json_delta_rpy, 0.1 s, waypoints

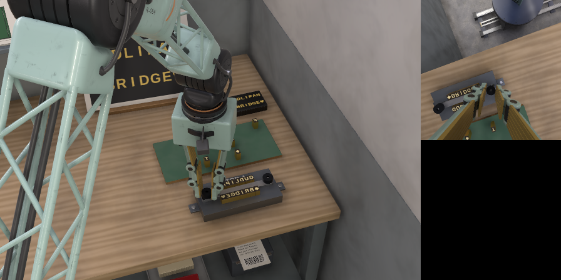R 722 172 65, 0 0 -100, -43 90 0, 25. Base. Camera 30 -366 1077, 57 43 -70, 59 -81 -1

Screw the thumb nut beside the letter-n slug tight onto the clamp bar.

{"arm": {"position": {"x": -0.3, "y": -0.1, "z": 1.4}, "rotation": {"roll": 0.4, "pitch": 0.0, "yaw": 0.5}, "grip": 0.18}, "base": {"forward": 0.1, "left": -0.2, "turn_left": 0.0}}
